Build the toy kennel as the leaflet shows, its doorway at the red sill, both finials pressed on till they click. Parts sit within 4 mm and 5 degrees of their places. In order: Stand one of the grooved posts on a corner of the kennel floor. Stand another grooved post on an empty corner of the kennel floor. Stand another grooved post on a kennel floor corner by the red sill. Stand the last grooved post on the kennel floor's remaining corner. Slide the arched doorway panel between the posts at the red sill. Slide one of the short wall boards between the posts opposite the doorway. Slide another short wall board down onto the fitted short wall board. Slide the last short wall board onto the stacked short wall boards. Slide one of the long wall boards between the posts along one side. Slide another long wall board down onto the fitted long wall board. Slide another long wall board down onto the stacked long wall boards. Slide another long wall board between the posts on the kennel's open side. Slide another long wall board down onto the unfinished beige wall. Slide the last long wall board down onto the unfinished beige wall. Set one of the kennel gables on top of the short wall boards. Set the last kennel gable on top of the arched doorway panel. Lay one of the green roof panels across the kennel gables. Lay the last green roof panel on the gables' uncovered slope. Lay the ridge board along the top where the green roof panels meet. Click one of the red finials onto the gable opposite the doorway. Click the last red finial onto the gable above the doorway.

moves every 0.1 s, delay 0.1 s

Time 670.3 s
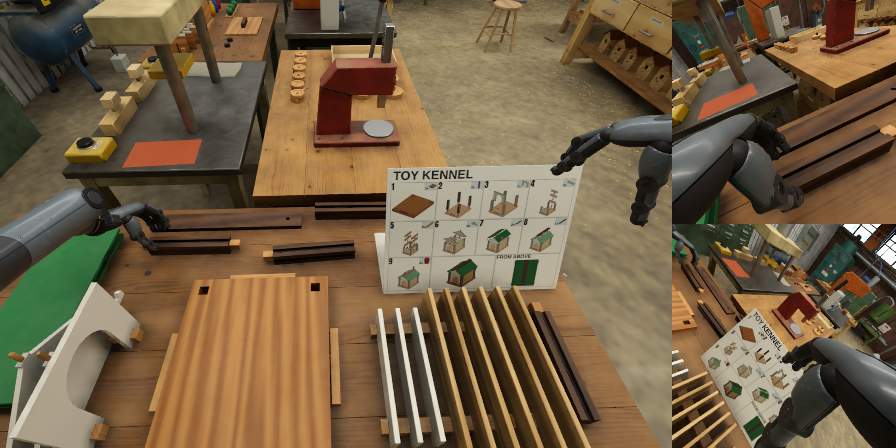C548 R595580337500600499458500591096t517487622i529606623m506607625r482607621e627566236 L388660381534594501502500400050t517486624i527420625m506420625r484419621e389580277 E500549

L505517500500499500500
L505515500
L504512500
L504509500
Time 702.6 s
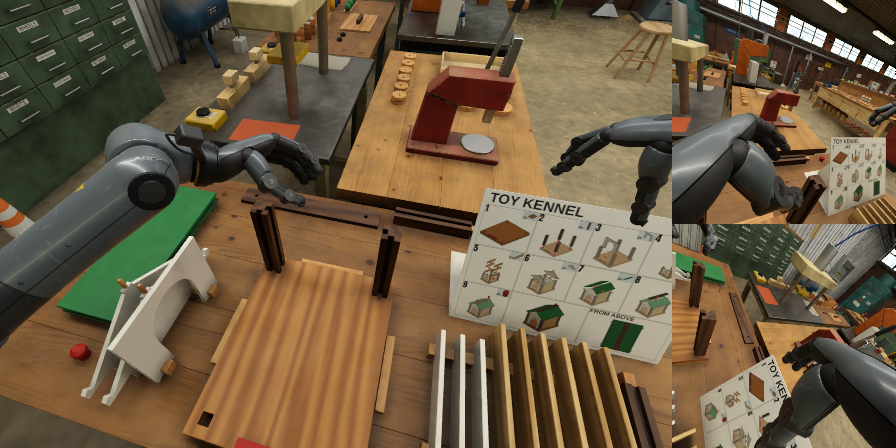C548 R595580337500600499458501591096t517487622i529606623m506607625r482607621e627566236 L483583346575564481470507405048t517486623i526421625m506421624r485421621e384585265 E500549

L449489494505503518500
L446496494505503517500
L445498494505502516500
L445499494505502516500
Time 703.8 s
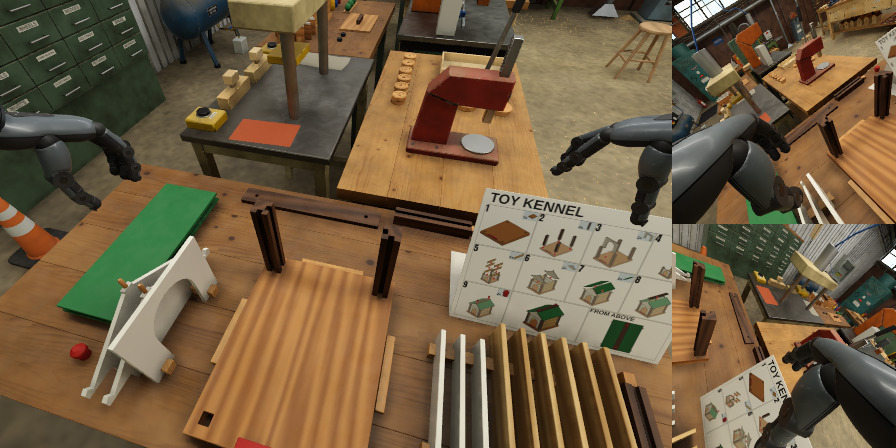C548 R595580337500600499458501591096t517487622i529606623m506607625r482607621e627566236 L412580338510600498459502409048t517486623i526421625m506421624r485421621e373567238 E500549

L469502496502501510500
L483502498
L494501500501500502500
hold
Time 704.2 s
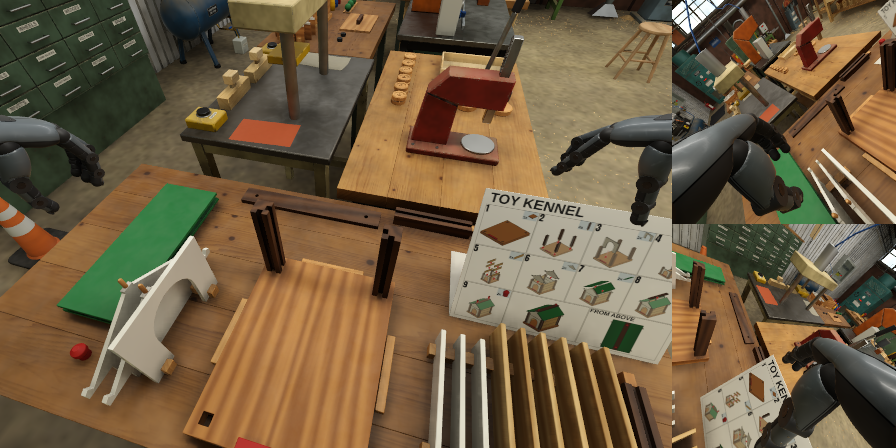C548 R595580337500600499458501591096t517487622i529606623m506607625r482607621e627566236 L404580337501600501458501409048t517486623i526421625m506421624r485421621e373568236 E500549

hold
hold
hold
B496500500
B486500500
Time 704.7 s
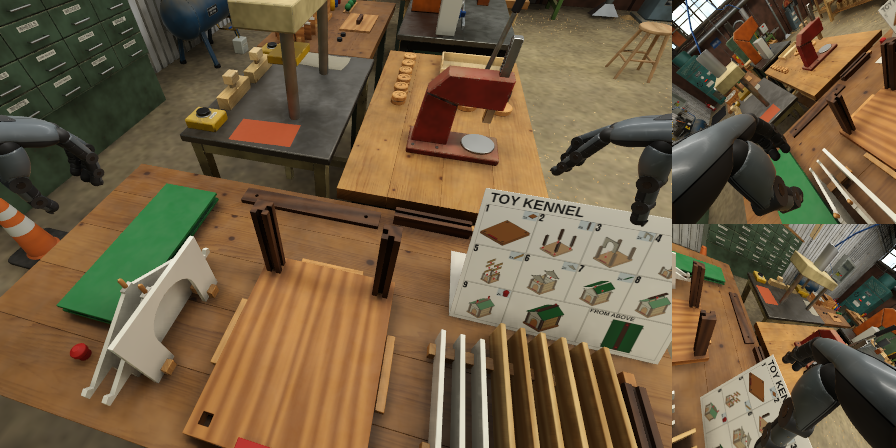C548 R595580337500600499458501591096t517487622i529606623m506607625r482607621e627566236 L404580337500600501458501409048t517486623i526421625m506421624r485421621e373568235 E500549

B471500500
L500498494500500500500 B457500500
B447500500
B442500500
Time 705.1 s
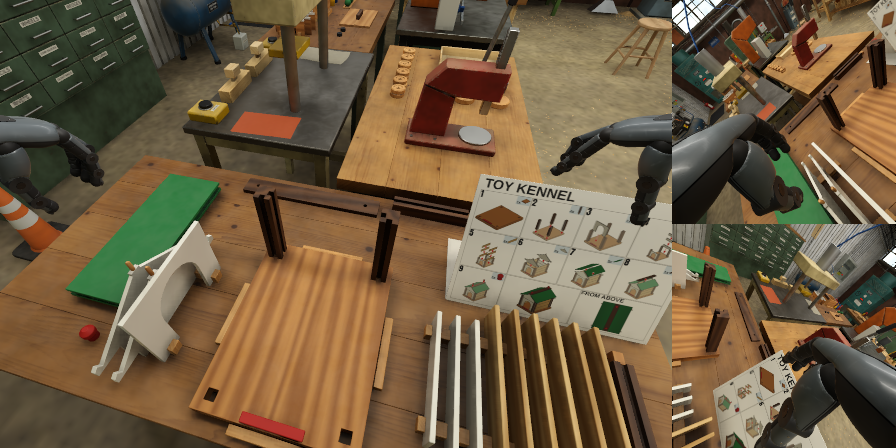C548 R595581337500600499458501591096t517487622i529606623m506607625r482607621e627566236 L404581337500600500458500409048t517486623i526421625m506421624r485421621e373567235 E500549

L500499498 B443500500
B449500500
B459500500
B473500500
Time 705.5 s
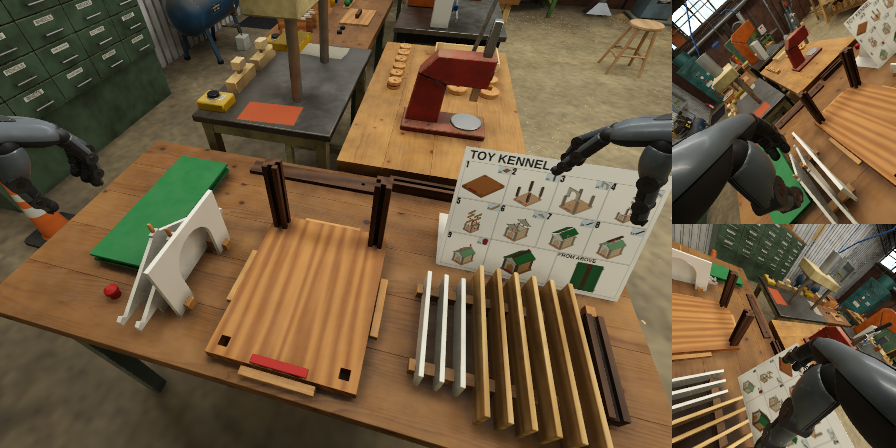C548 R595580338500600500458500591096t517487622i529606623m506607625r482607621e627566238 L404580338500600501458501409048t517486623i526421625m506421624r485421621e373568237 E500549

B488500500
hold
hold
hold
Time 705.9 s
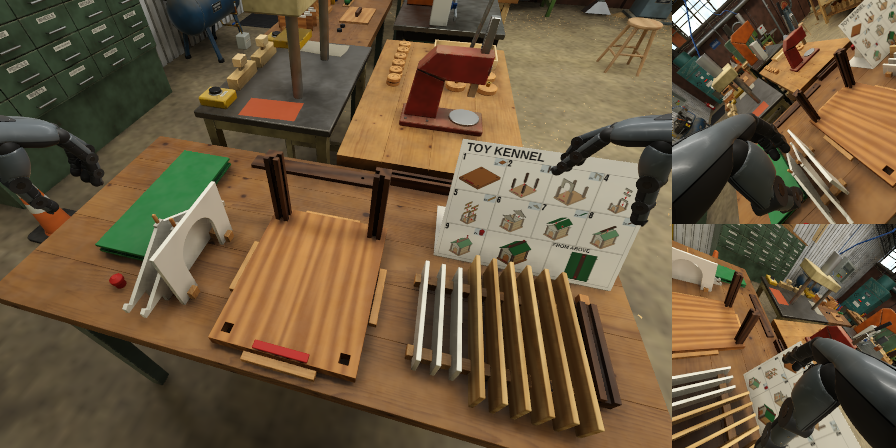C548 R595580337500600499458501591096t517487622i529606623m506607625r482607621e627566236 L404581337500600500458500409048t517486623i526421625m506421624r485421621e373568236 E500549

hold
hold
hold
hold
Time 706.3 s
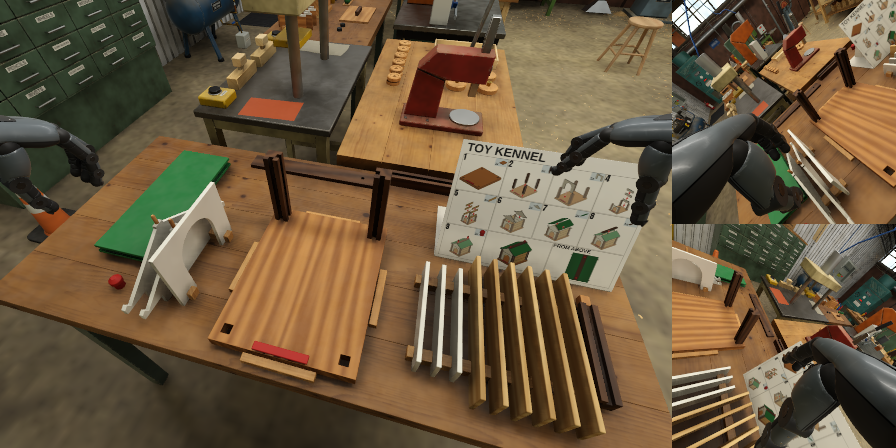C548 R595580338500600500458500591096t517487622i529606623m506607625r482607621e627566237 L404580338500600500458501409048t517486623i526421625m506421624r485421621e373568237 E500549

hold
hold
R504500507500504500500t500502501i500498501m500498500r500498500
R508499515500510500500t500507502i499493501m500492500r501492500
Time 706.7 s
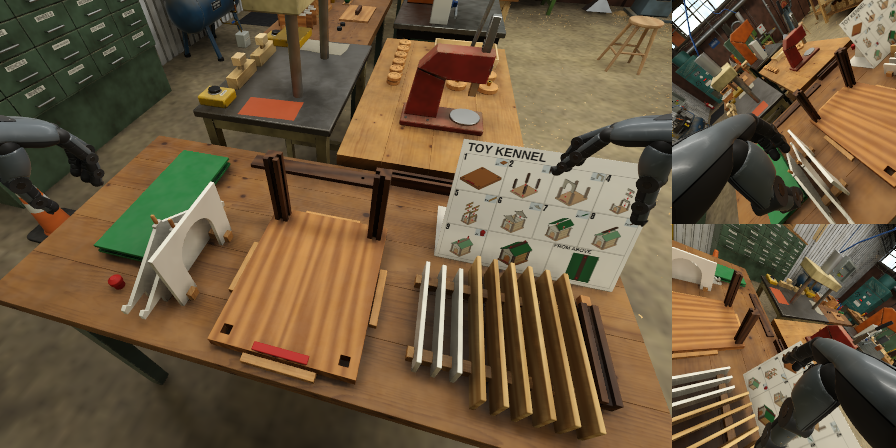C548 R595581339500600499460501592096t517488622i529606624m506607625r482606621e627565237 L404581337500600500458500409048t517486623i526421625m506421624r485421621e373567236 E500549

R511499524500514501500t500511501i499489501m500488500r501488500
R513500530499517501500t500510501i499488500m500488500r501489500
R516500531499518501500t500512500i499489500m500488500r501488500
R518500526500519500500t500511500i499488500m500488500r501488500
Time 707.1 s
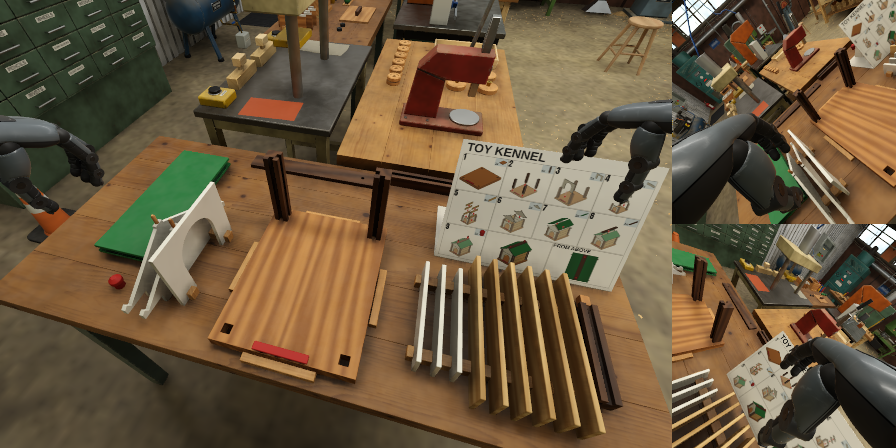C548 R601580350498600498482502598074t517501624i528591625m506592625r483592621e628556243 L404580337500600500458500409048t517486623i526421625m506421624r485421621e373567236 E500549

R521500515500519500500t500511500i499489500m500488500r501488500
R524499503500519500500t500504500i500495500m500495500r500495500
R528499492500519501500t500504500i500497500m500496500r500497500
R530500485500519501500t500503500
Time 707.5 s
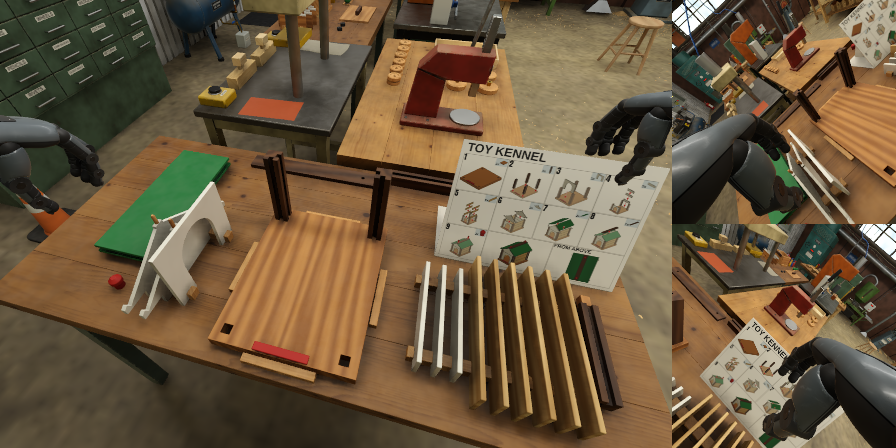C548 R611580353497600498511503599055t517510624i527581625m506582625r484582621e628553243 L404581337500600500458500409048t517486623i526421625m506421624r485421621e373567236 E500549

R531501482499519500500t500503500
R530501481499519500500t500508499i500495499m500497499r500499500
R526505482499519500500t500501500i500499500m500499500
R522511483499519500500i500501500m500501500
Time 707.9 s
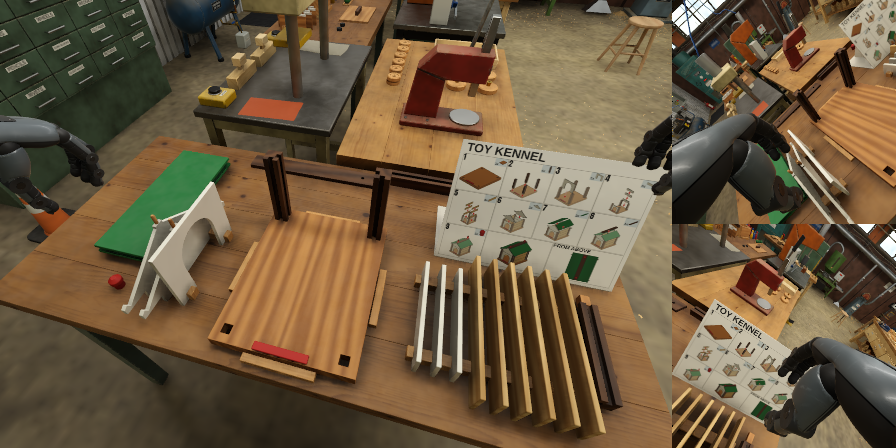C548 R624581345495600498539503592046t517516623i526578624m506579624r484580621e628559237 L404580337500600500458500409048t517486623i526421625m506421624r485421621e373567236 E500549

R516519484499518500500
R510526485499518501500m500501500
R506530486499519501500e499505488
R505532486498519500500e499504490
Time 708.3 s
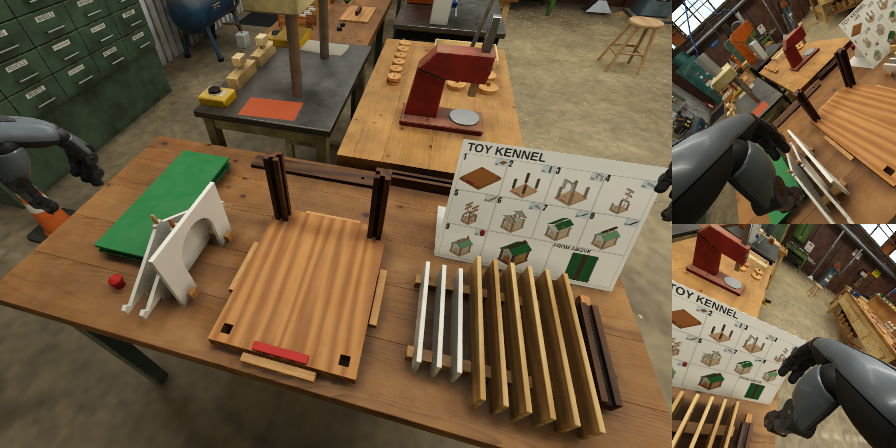C548 R629591338494600499563505578050t517513624i527580625m506580624r484580621e627563231 L404580337500600500458500409048t517486623i526421625m506421624r485421621e373567236 E500549

R504533486498519500500e498508493
R504533486499518501500e498508493
R504533486499518501500
R505533486499519500500
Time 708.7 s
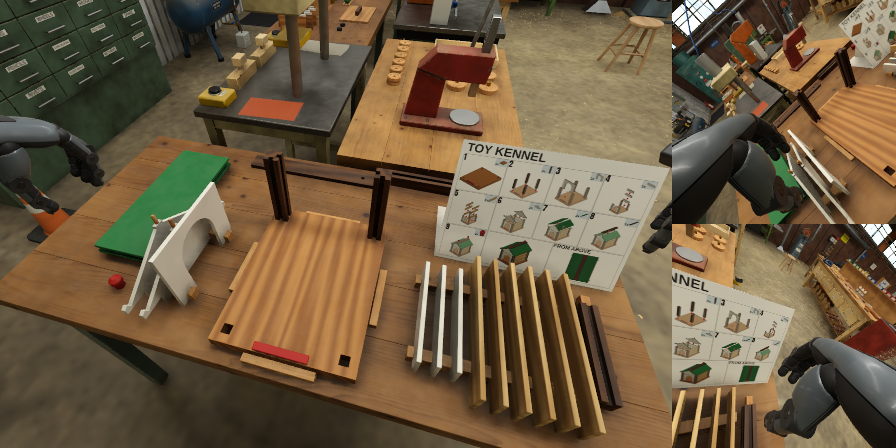C548 R631605332492600499582507557050t517513624i527580625m506580624r484580621e627566228 L404580337500600500458500409048t517486623i526421625m506421624r485421621e373567236 E500549

R505533486499519500500
R504533485499519501500
R504533486499519501500
R505533486499518500500
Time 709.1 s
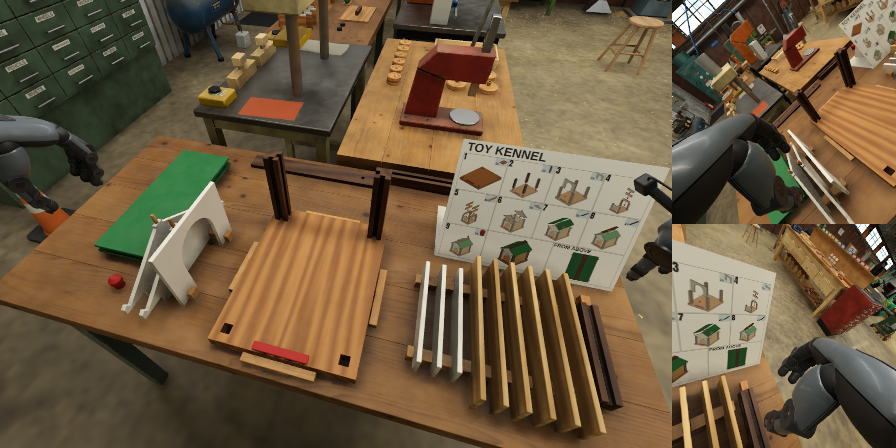C548 R633620326491600500595508532050t517513624i527580625m506580624r484580621e626571227 L404580337500600500458500409048t517486623i526421625m506421624r485421621e373567236 E500549

R505533486499518500500e497510501
R504532486499519501500e497511502
R504532486499519501500e496514502
R505533486499519501500e495516502
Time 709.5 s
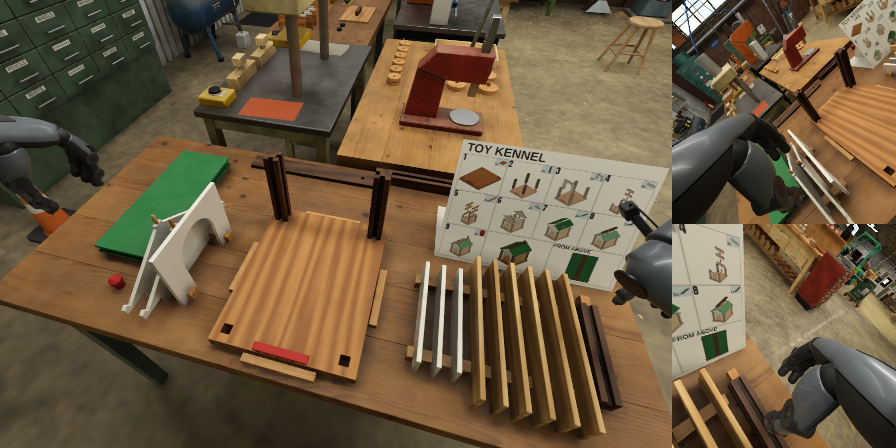C548 R635634320491600501599509504050t517513624i527580625m506580624r484580621e624576227 L404580337500600500458500409048t517486623i526421625m506421624r485421621e373567236 E500549

R505533486499519501500
R504533486499518500500
R503534488500515500500
R501536491500512500500
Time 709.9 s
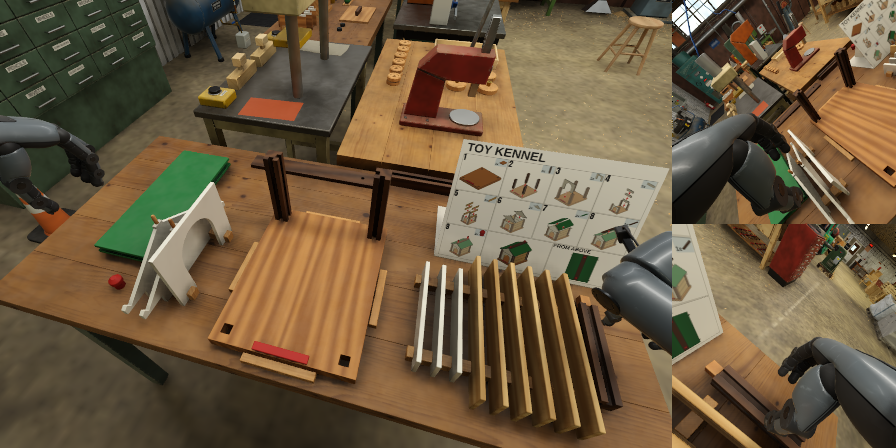C548 R636649314490600502597510478050t517513624i527580625m506580624r484580621e621584228 L404581337500600500458500409048t517486623i526421625m506421624r485421621e373568236 E500549

R500533495499508500500
R499526498
R499514500500501500500
hold
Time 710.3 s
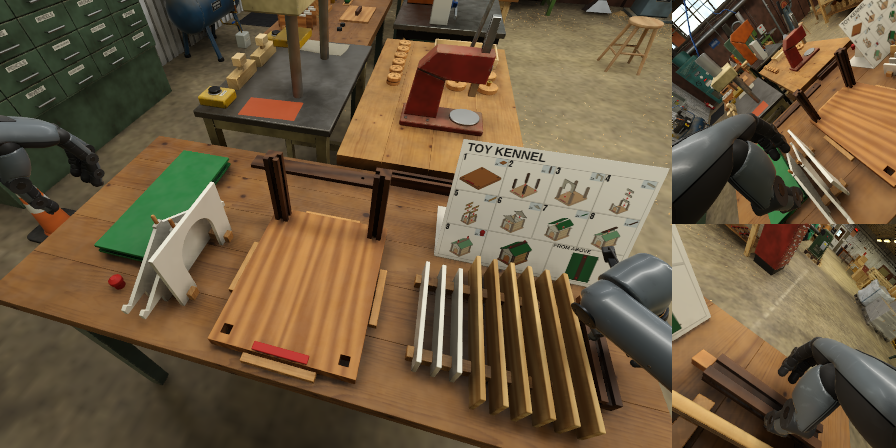C548 R636660312491600502595510471050t517513624i527580625m506580624r484580621e618590230 L404581337500600500458500409048t517486623i526421625m506421624r485421621e373568236 E500549

hold
hold
hold
R499508501
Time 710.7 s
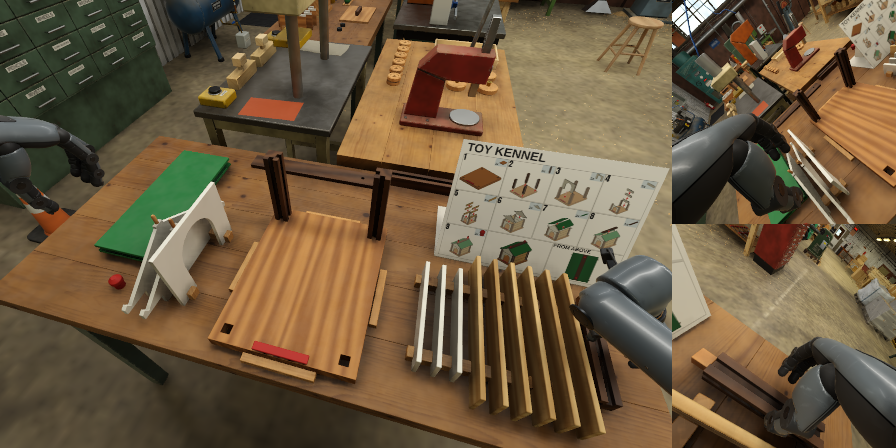C548 R636660313491600502595510471050t517513624i527580625m506580624r484580621e618590230 L404581337500600500458500409048t517486623i526421625m506421624r485421621e373568236 E500549

R498517502e498504505
R497520502
R498518502
R498515501
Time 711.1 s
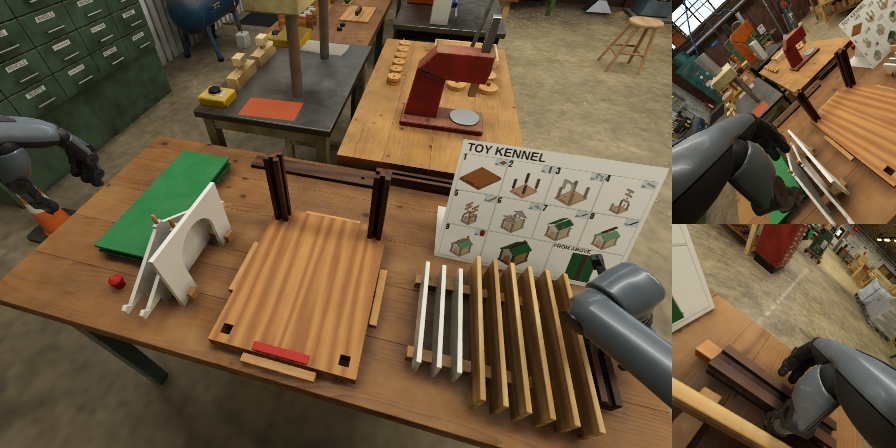C548 R635668313491600502595510471050t517513624i527580625m506580624r484580621e617592232 L404581337500600500458500409048t517486623i526421625m506421624r485421621e373568236 E500549

R499510500
R499506499
hold
hold
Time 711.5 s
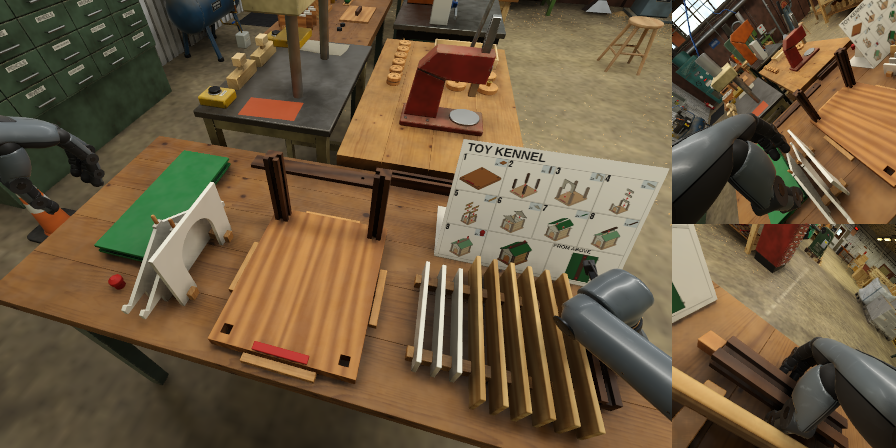C548 R635671313491600502595510471050t517513624i527580625m506580624r484580621e616594232 L404581337500600500458500409048t517486623i526421625m506421624r485421621e373568236 E500549

hold
Rt500505500i500495500m500495500r500495500
hold
Rt500505500i500495500m500495500r500495500
Rt500504500i500495500m500495500r500495500
Rt500504500i500495500m500495500r500495500
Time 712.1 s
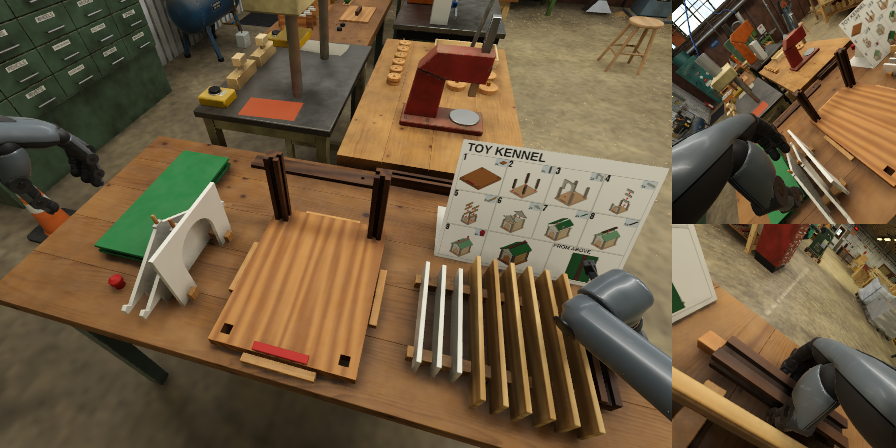C548 R635670313491600502595510471040t517518624i526575625m506575624r485575621e616594232 L404581337500600500458500409048t517486623i526421625m506421624r485421621e373568236 E500549

Rt500504500i500495500m500495500r500495500
Rt500504500i500495500m500495500r500495500
Rt500507499m500498500r500495500
Rt502525493i499489497m500495498r500496499
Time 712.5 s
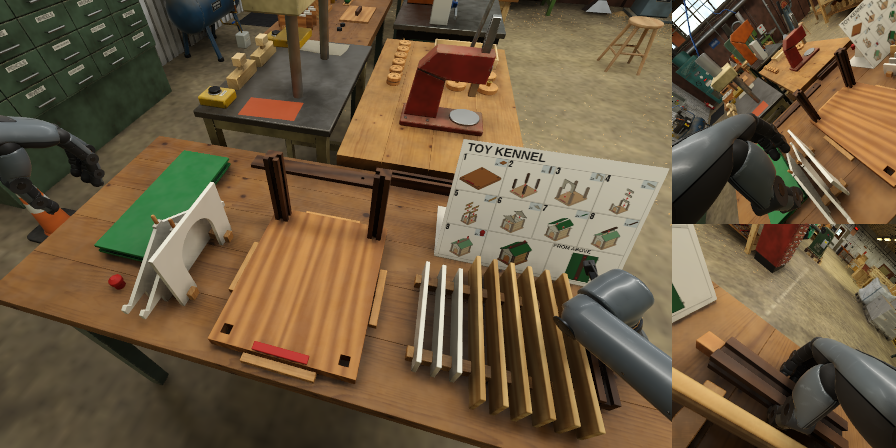C548 R635670313491600502595510471033t517520624i526570625m506570625r485569621e616593232 L404581337500600500458500409048t517486623i526421625m506421624r485421621e373568236 E500549

Rt504540484i498481493m500491496r500494498
Rt505542481i498477491m500488495r501493498
Rt504541482i498474491m500486495
Rt504539483
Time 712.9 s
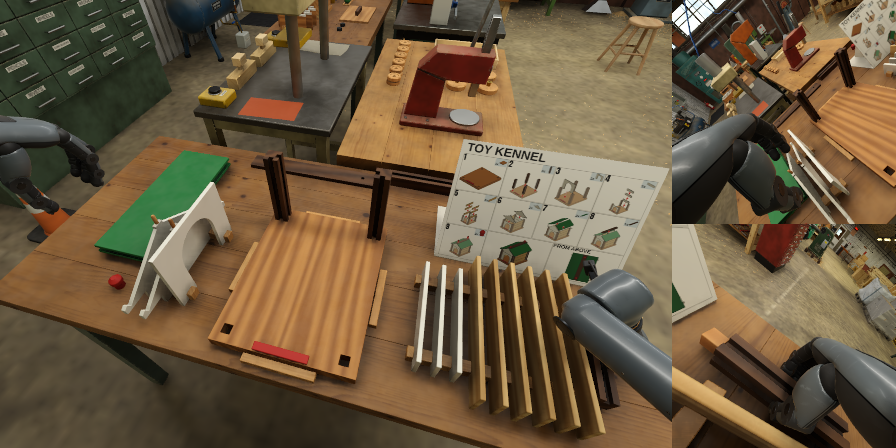C548 R635671313491600502595510471027t518526623i526570624m506570624r485569621e616594232 L404581337500600500458500409048t517486623i526421625m506421624r485421621e373568236 E500549

hold
Rr501492498
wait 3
R500494500500500501500
R500484500
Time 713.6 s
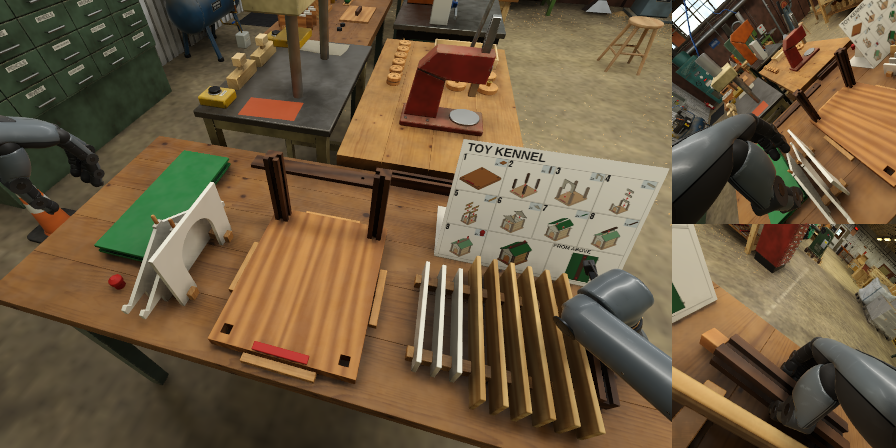C548 R635670313491600502595510471027t517526623i526570625m506570624r485569621e616593232 L404581337500600500458500409048t517486623i526421625m506421624r485421621e373568236 E500549

R500472502501499500500
R497462505501498499500
R492456512502496498500e509485501
R486456521504494497500e508487507
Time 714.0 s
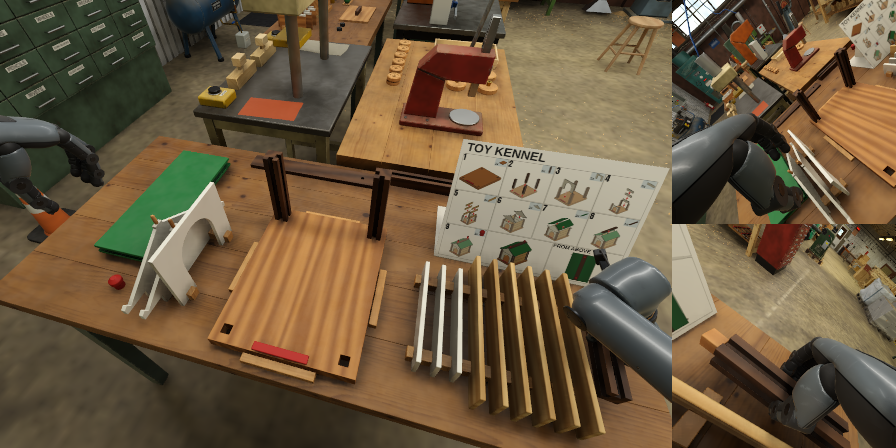C548 R634657315491600504596510473027t517526623i526570625m506570624r485569621e619588231 L404581337500600500458500409048t517486623i526421625m506421624r485421621e373568236 E500549

R482457528506492496500e505491512
R480458530506491496500e504493514
R480457530507491496500e504492517
R481458530507491495500
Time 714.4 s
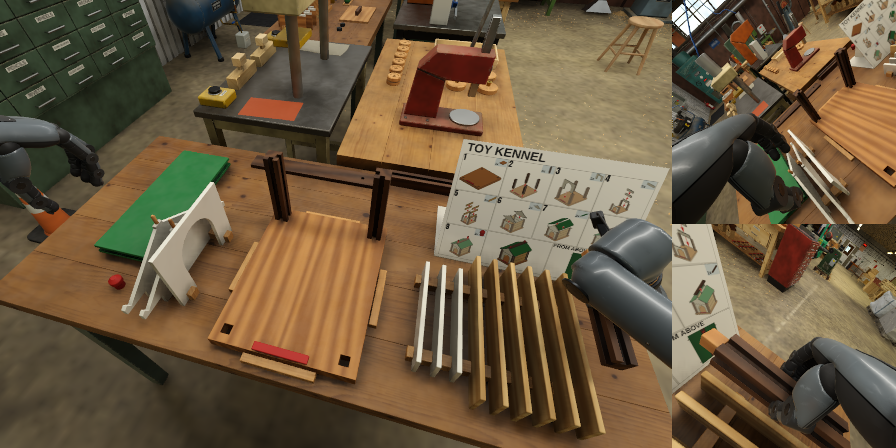C548 R626639327496599511599506485027t517526623i526570625m506570624r485569621e621585237 L404581337500600500458500409048t517486623i526421625m506421624r485421621e373567236 E500549

R480458530507491495500
R479459530506491496500
R478459531507490496500
R476462531508490495500
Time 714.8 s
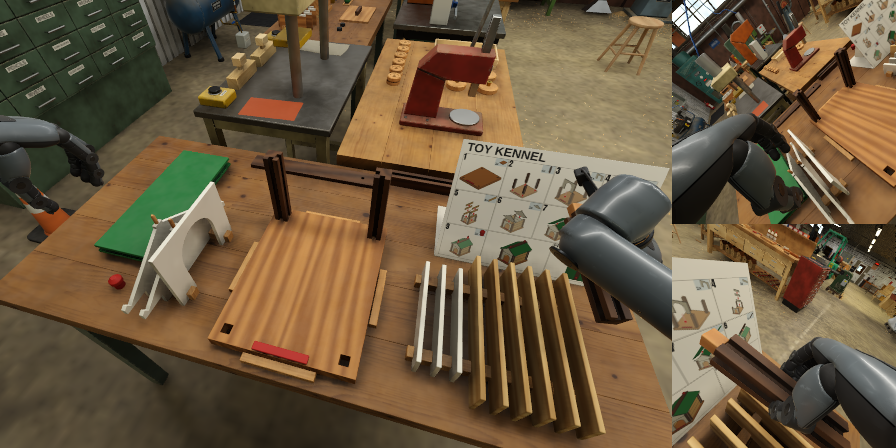C548 R618621341500598521600500499027t517526623i526570625m506570624r485569621e621582246 L404580337500600500458500409048t517486623i526421625m506421624r485421621e373567236 E500549

R472465530508489494500
R469467531509488494500e497494525
R466471531509488494500e496495525
R463475531509487494500e493498526
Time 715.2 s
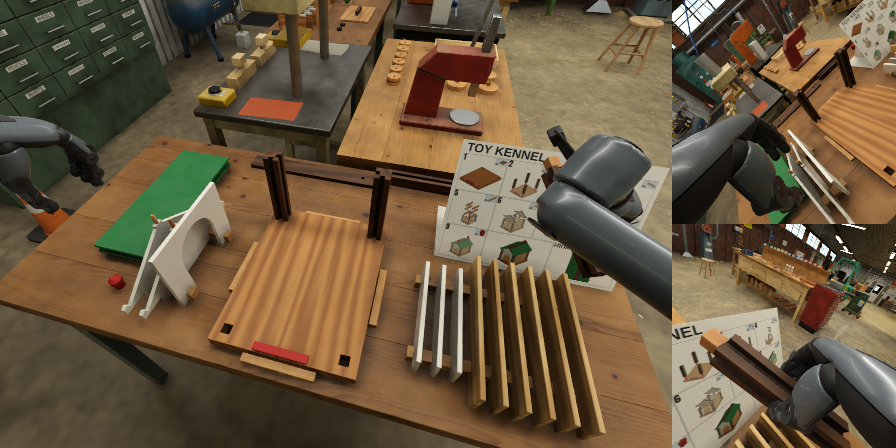C548 R605606355504594533598490515027t517526623i526570625m506570624r485569621e620580257 L404580337500600500458500409048t517486623i526421625m506421624r485421621e373567236 E500549

R461479530509487494500e491501526
R459481530510487494500e489502525
R457484529510486493500e488503524
R455487527511485493500e487503523
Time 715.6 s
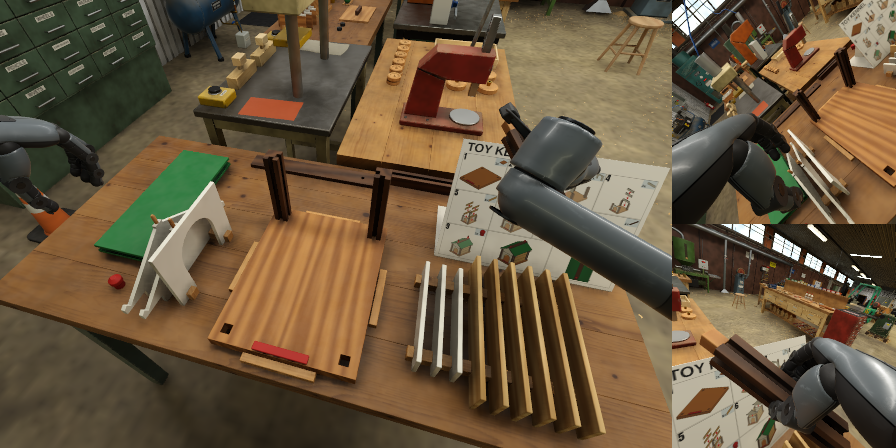C548 R588597369506588547592477532027t517526623i526570625m506570624r485569621e615581269 L404581337500600500458500409048t517486623i526421625m506421624r485421621e373567236 E500549

R454489525511486493500e487504521
R454490522511486493500e486504520
R453492520510486493500e486504518
R452494516510486492500e485504517
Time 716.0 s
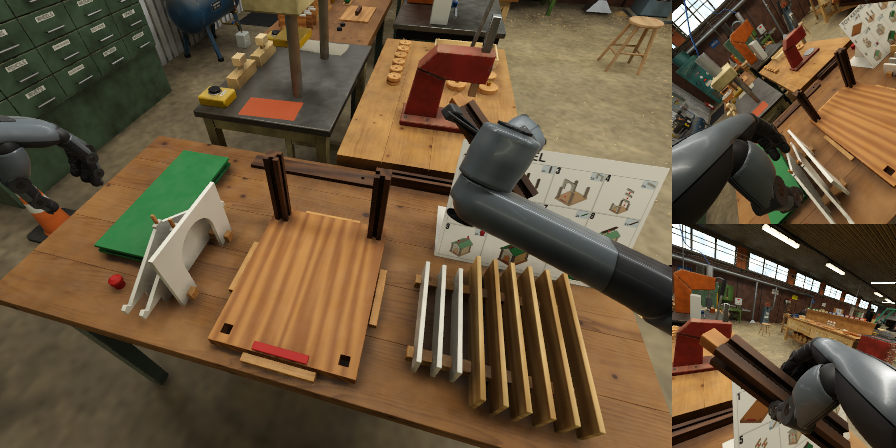C548 R568592380504579561580461545027t517526623i526570625m506569624r485569621e609583278 L404580337500600500458500409048t517486623i526421625m506421624r485421621e373567236 E500549

R452495513511486492500e486504515
R451497511511486492500e486505514
R451499508510486492500e485505513
R451500506510486492500e486504512
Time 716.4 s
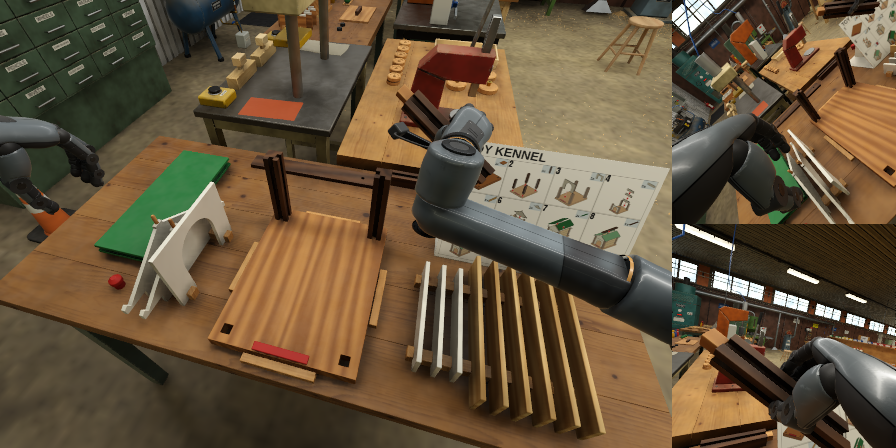C548 R547590386500569573564444553027t517526623i526570625m506569624r485569621e602584285 L404581337500600500458500409048t517486623i526421625m506421624r485421621e373567236 E500549

R451500503511486492500e485504512
R451500501511486492500e484504512
R452500498511486492500e485503511
R453499496511487492500e486501511
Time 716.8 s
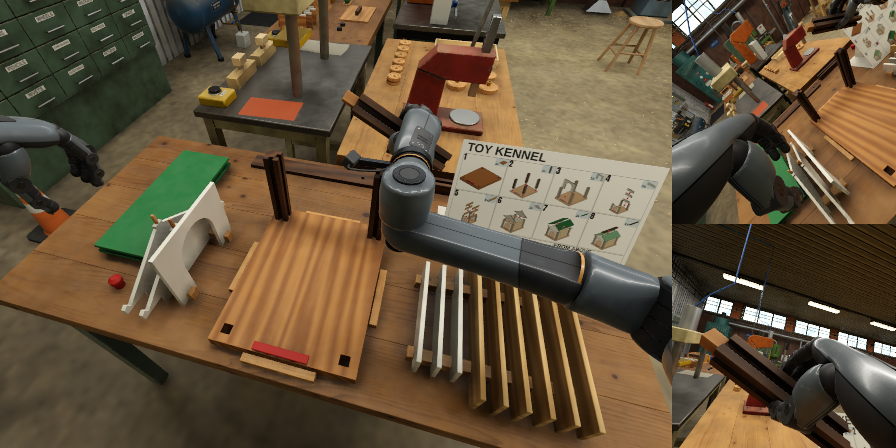C548 R525589387492557582544429554027t517526623i526570625m506569624r485569621e595586290 L404580337500600500458500409048t517486623i526421625m506421624r485421621e373568236 E500549

R454499494510487492500e486499511
R455498491510487491500e486499510
R456497489511487491500e486499509
R457497487511487491500e487498509
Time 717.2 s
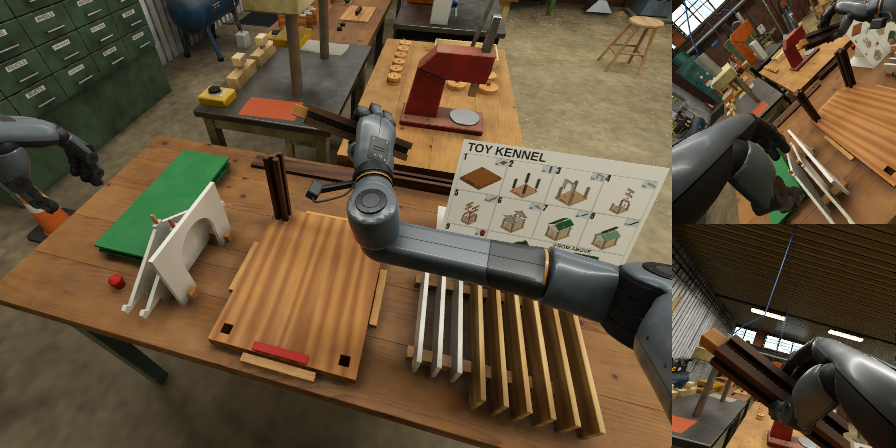C548 R504589384483545587523416548027t517526623i526570625m506569624r485569621e589586295 L404580337500600500458500409048t517486623i526421625m506421624r485421621e373567236 E500549

R457496484511487491500e487496510
R458496482511488491500e487496510
R459495481511488490500e487495510
R459495480511488490500e487493510
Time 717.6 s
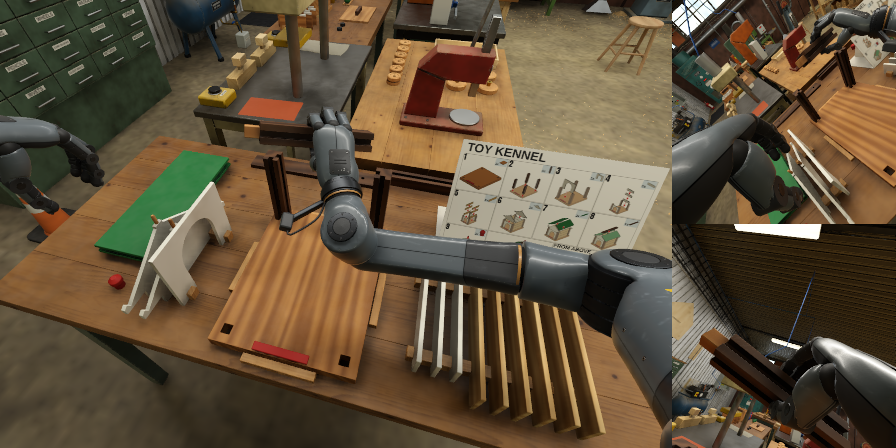C548 R485587377472534590503407536027t517526623i526570625m506569624r485569621e582584299 L404580337500600500458500409048t517486623i526421625m506421624r485421621e373567236 E500549

R461496479511488490500e487493509
R463497479511488491500e487492509
R465499478511488490500e488491509
R468500478511489490500t503539483i498474490r501491497e489490509
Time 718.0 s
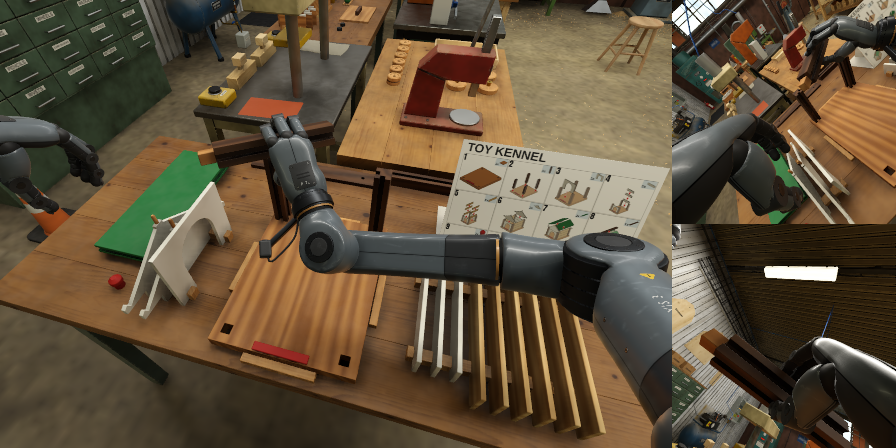C548 R468585368460524589484403518027t517526623i526570625m506569624r485569621e577581303 L404581337500600500458500409048t517486623i526421625m506421624r485421621e373567236 E500549

R470501477511489490500
R472501476511489490500
R474502476512489489500
R475504475512489489500
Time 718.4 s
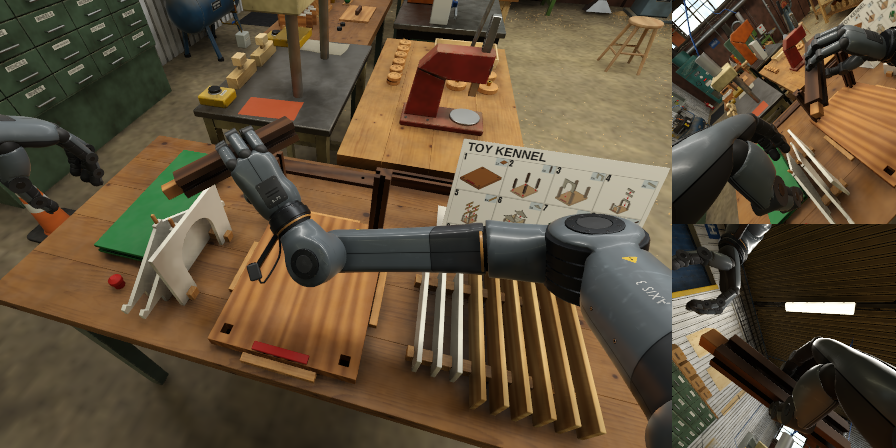C548 R455586358449516585467406498027t517526623i526569625m506569624r485569621e572577306 L404580337500600500458500409048t517486623i526421625m506421624r485421621e373567236 E500549

R477505475512490490500
R479505474512490490500e490485507
R480505474512490489500
R480506474512490489500
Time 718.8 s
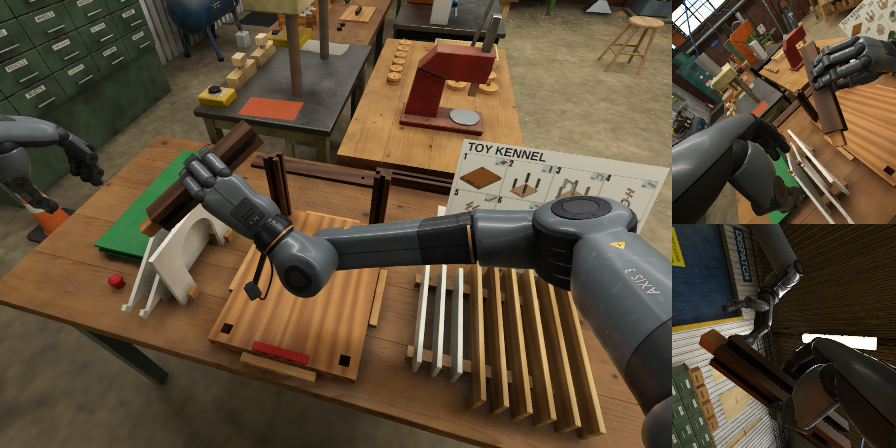C548 R445588347439509578455414475027t517526623i526569625m506569624r485569621e568571309 L404581337500600500458500409048t517486623i526421625m506421624r485421621e373567236 E500549

R482508475512490489500
R484508477512490489500
R486509479512490490500
R488512481512490490500
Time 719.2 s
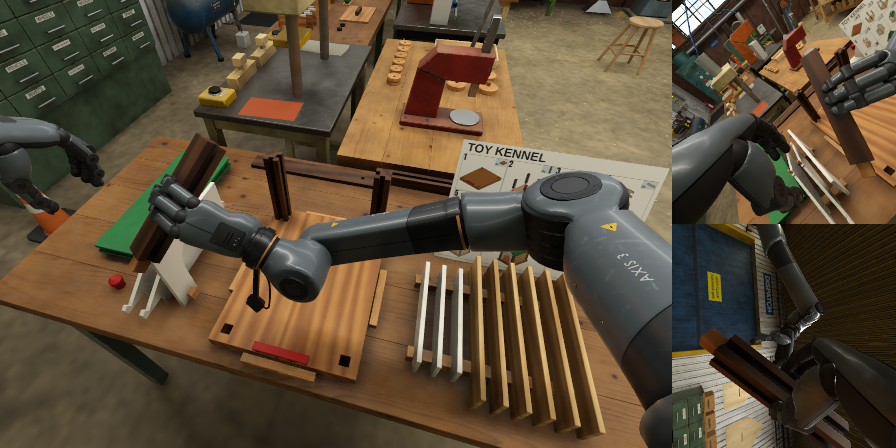C548 R437591336429506570447429453027t517526623i526569625m506569624r485569621e563566312 L404581337500600500458500409048t517486623i526421625m506421624r485421621e373568236 E500549

R491514483513491489500
R493515485513491489500
R496517486513491489500
R499519489513492489500
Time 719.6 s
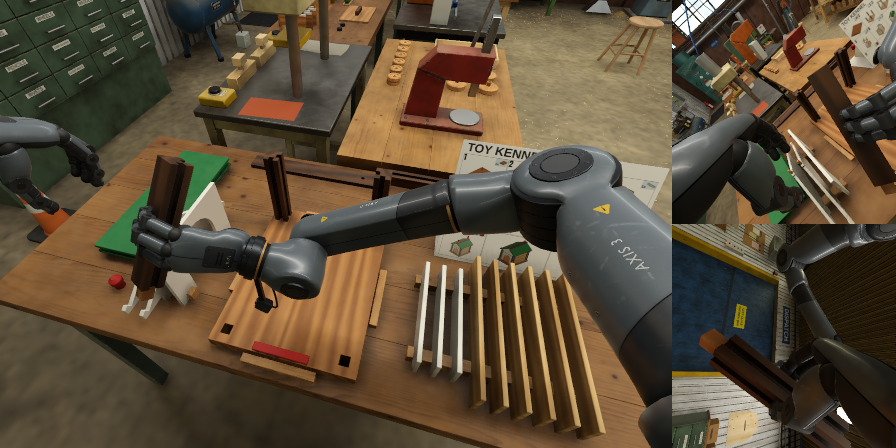C548 R433598329421506561445449434027t517526623i526569625m506569624r485569621e558559313 L404581337500600500458500409048t517486623i526421625m506421624r485421621e373568236 E500549

R500515493510494492500
R500507496505497496500
hold
hold
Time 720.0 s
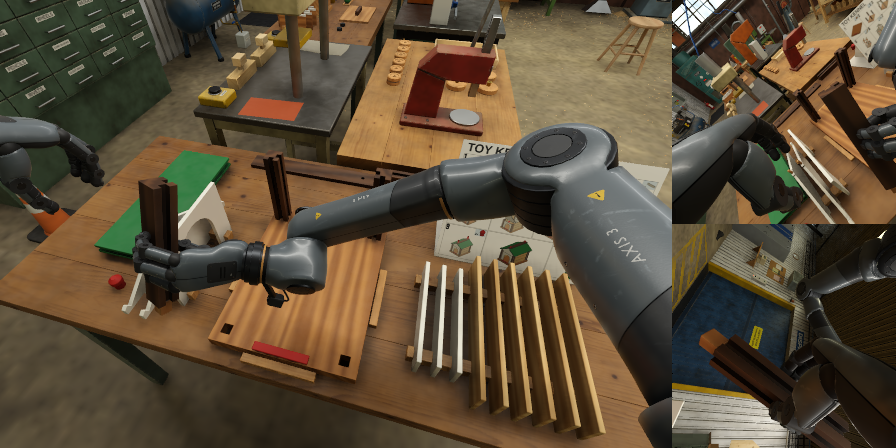C548 R432603326417506556446463424027t517526623i526569625m506569624r485569621e556556314 L404581337500600500458500409048t517486623i526421625m506421624r485421621e373568236 E500549

hold
hold
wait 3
R502509497506497495500
R504520494511493491500
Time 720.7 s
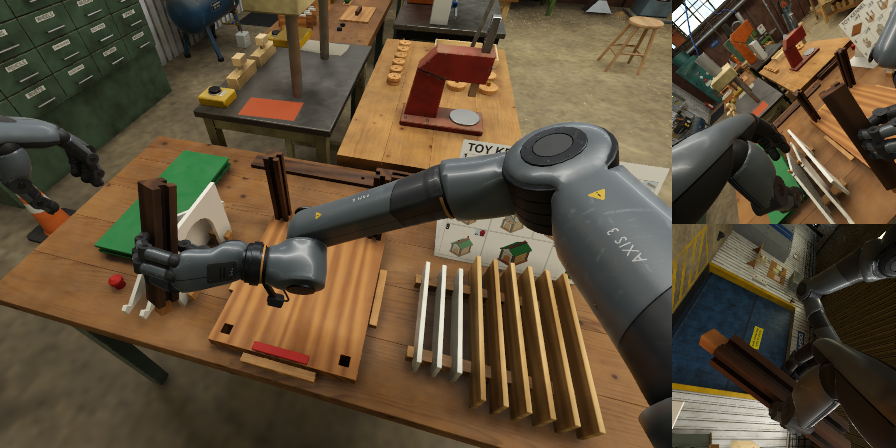C548 R433605326417507555446467422027t517526623i526569625m506569624r485569621e556554314 L404581337500600500458500409048t517486623i526421625m506421624r485421621e373568236 E500549

R504524493513492490500
R504524493514492489500
R504524493514492489500
R505524493514493489500
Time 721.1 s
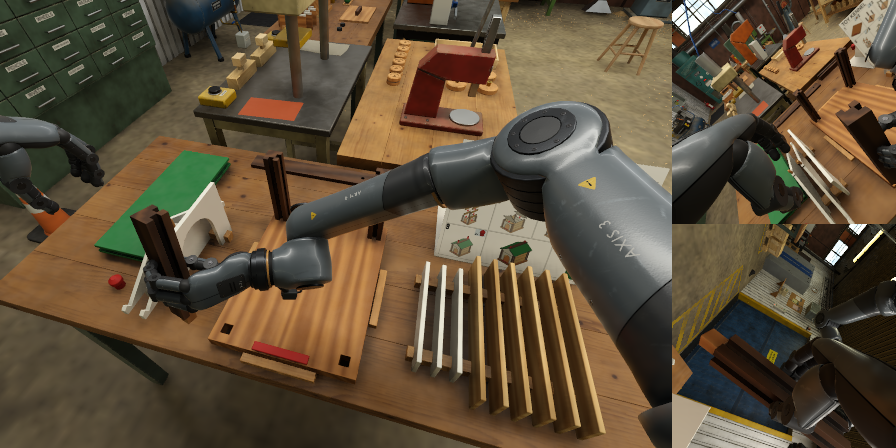C548 R434615323412510546454492412027t517526623i526569625m506569624r485569621e550549314 L404581337500600500458500409048t517486623i526421625m506421624r485421621e373568236 E500549

R505523493513493489500
R504523494513493489500
R504525495512493491500
R503527495509495493500
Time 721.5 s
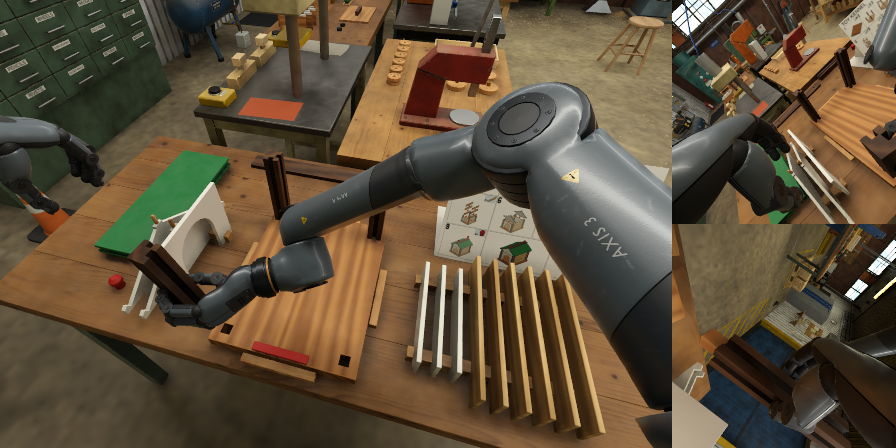C548 R436626320409515539464516408027t517526623i526569625m506569624r485569621e544546313 L404581337500600500458500409048t517486623i526421625m506421624r485421621e373568236 E500549

R501525497505497496500
R501522499502499498500t504538484m500486495r500492497
R501513499
hold
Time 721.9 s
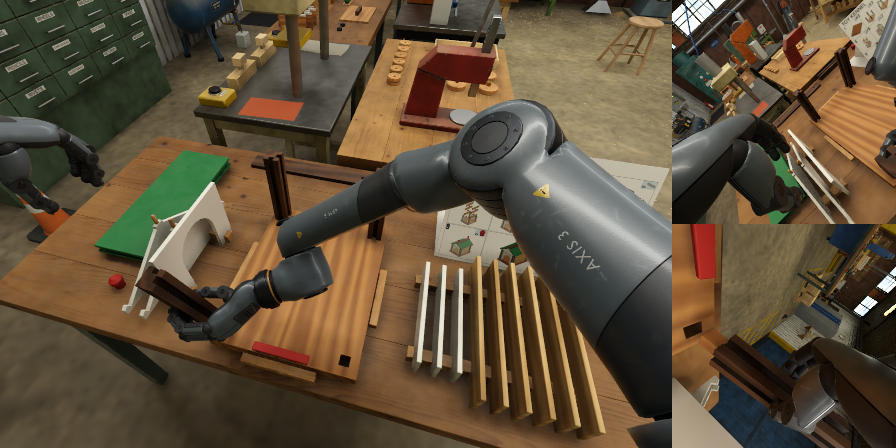C548 R436635319409517537467522408027t517526623i526569625m506569624r485569621e541550313 L404581337500600500458500409048t517486623i526421625m506421624r485421621e373568236 E500549

hold
hold
R500499501500498499500
R500499502500495498500
R500499502500494498500
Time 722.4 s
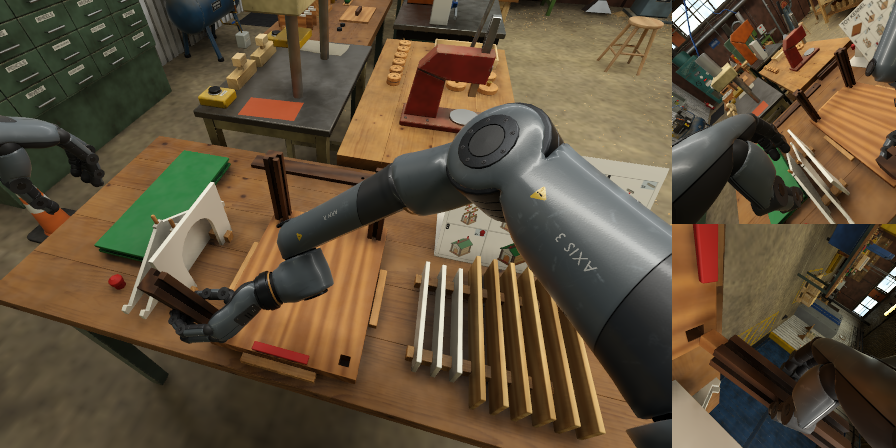C548 R436635319408518535469522407027t517526623i526569625m506569624r485569621e539549312 L404581337500600500458500409048t517486623i526421625m506421624r485421621e373568236 E500549

R500499501500495498500
R499499501501495498500e494497499
R500499501501495498500
hold
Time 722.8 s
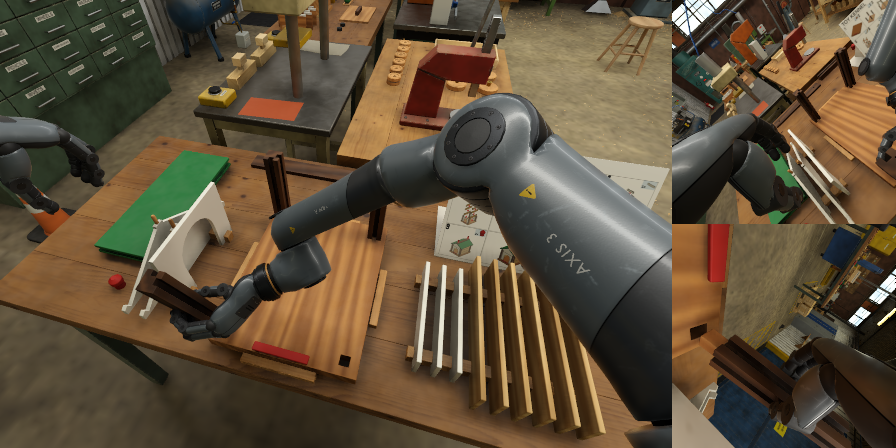C548 R436635320406520527478523405027t517526623i526569625m506569624r485569621e536547312 L404581337500600500458500409048t517486623i526421625m506421624r485421621e373568236 E500549

hold
hold
R499503500
R499506500
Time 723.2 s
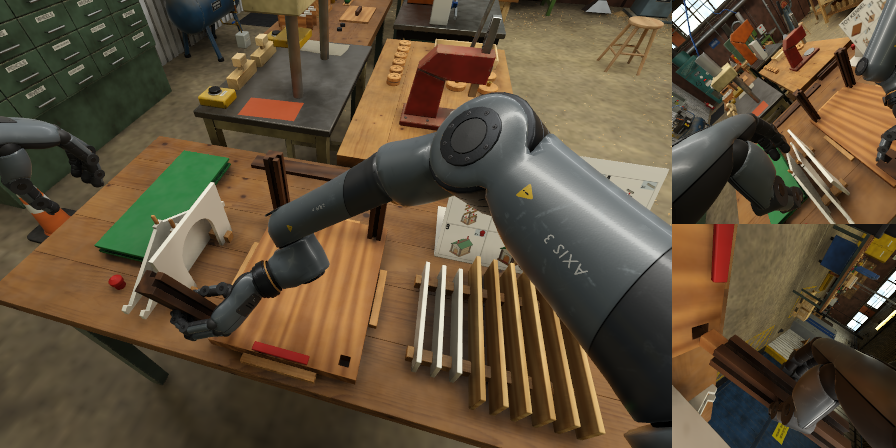C548 R436636320406521526479524405027t517526623i526569625m506569624r485569621e536548312 L404581337500600500458500409048t517486623i526421625m506421624r485421621e373568236 E500549

R500507500
R500505500
R499503499
R498501499
